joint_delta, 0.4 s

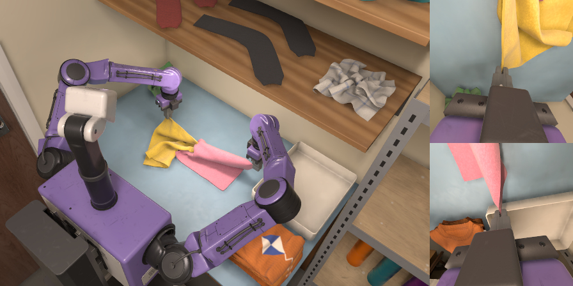R joints 128 29 47 88 -31 -87 -21, 554 -184 128, 0 -2 -100, 100 -5 0, 2. L joints 126 34 43 87 -38 -89 -42, 563 259 100, 0 13 -99, -97 25 3, 3. Torso joints 642. Base. Camera -196 -507 1189, 53 37 -76, 61 -79 4

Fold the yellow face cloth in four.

R496497498510492515505499 L371445570359492525275497 B500500500
